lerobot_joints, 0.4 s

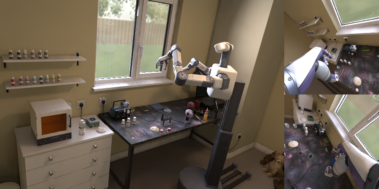R joints -29 68 49 141 72 -83 39, 377 -357 516, 1 10 -99, 100 -5 1, 43, tips 15 7 125, 16 86 126, 6 44 74, -10 40 66, -21 39 60. L joints 87 11 -52 90 47 -108 63, 599 0 670, 4 -11 -99, -100 -6 -3, 43, tips 15 -7 125, 16 -86 126, 7 -44 74, -10 -40 66, -21 -39 59. Torso joints 922. Base. Camera 476 2025 1097, 13 -93 -33, -98 -17 11
{"right_j1.pos": -29.1, "right_j2.pos": 68.2, "right_j3.pos": 48.9, "right_j4.pos": 141.0, "right_j5.pos": 72.0, "right_j6.pos": -82.8, "right_j7.pos": 38.6, "right_grip.pos": 45, "right_thumb_x.pos": 15.3, "right_thumb_y.pos": 6.6, "right_thumb_z.pos": 124.6, "right_index_x.pos": 15.6, "right_index_y.pos": 86.1, "right_index_z.pos": 125.5, "right_middle_x.pos": 5.9, "right_middle_y.pos": 43.7, "right_middle_z.pos": 74.3, "right_ring_x.pos": -9.9, "right_ring_y.pos": 40.0, "right_ring_z.pos": 66.2, "right_little_x.pos": -21.1, "right_little_y.pos": 39.0, "right_little_z.pos": 59.7, "left_j1.pos": 87.0, "left_j2.pos": 10.7, "left_j3.pos": -52.2, "left_j4.pos": 89.6, "left_j5.pos": 46.7, "left_j6.pos": -108.2, "left_j7.pos": 63.1, "left_grip.pos": 45, "left_thumb_x.pos": 15.3, "left_thumb_y.pos": -6.6, "left_thumb_z.pos": 124.6, "left_index_x.pos": 15.6, "left_index_y.pos": -86.0, "left_index_z.pos": 125.5, "left_middle_x.pos": 6.5, "left_middle_y.pos": -43.7, "left_middle_z.pos": 74.4, "left_ring_x.pos": -10.0, "left_ring_y.pos": -40.2, "left_ring_z.pos": 66.2, "left_little_x.pos": -21.0, "left_little_y.pos": -38.7, "left_little_z.pos": 59.2, "t1.pos": 921.6, "forward.pos": 0.0, "left.pos": 0.0, "turn_left.pos": 0.0}

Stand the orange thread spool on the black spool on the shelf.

{"right_j1.pos": -28.9, "right_j2.pos": 74.1, "right_j3.pos": 26.3, "right_j4.pos": 140.4, "right_j5.pos": 54.9, "right_j6.pos": -64.7, "right_j7.pos": 56.2, "right_grip.pos": 32, "right_thumb_x.pos": 15.2, "right_thumb_y.pos": 9.3, "right_thumb_z.pos": 124.7, "right_index_x.pos": 15.5, "right_index_y.pos": 84.5, "right_index_z.pos": 125.7, "right_middle_x.pos": 6.1, "right_middle_y.pos": 43.7, "right_middle_z.pos": 74.6, "right_ring_x.pos": -9.9, "right_ring_y.pos": 39.9, "right_ring_z.pos": 66.0, "right_little_x.pos": -21.3, "right_little_y.pos": 39.1, "right_little_z.pos": 59.4, "left_j1.pos": 73.5, "left_j2.pos": 19.3, "left_j3.pos": -55.1, "left_j4.pos": 105.3, "left_j5.pos": 41.7, "left_j6.pos": -102.0, "left_j7.pos": 75.0, "left_grip.pos": 32, "left_thumb_x.pos": 15.2, "left_thumb_y.pos": -9.2, "left_thumb_z.pos": 124.7, "left_index_x.pos": 15.5, "left_index_y.pos": -84.3, "left_index_z.pos": 125.7, "left_middle_x.pos": 6.3, "left_middle_y.pos": -43.7, "left_middle_z.pos": 74.7, "left_ring_x.pos": -10.0, "left_ring_y.pos": -40.2, "left_ring_z.pos": 66.1, "left_little_x.pos": -21.3, "left_little_y.pos": -39.5, "left_little_z.pos": 59.1, "t1.pos": 921.1, "forward.pos": -0.1, "left.pos": -0.1, "turn_left.pos": 0.0}
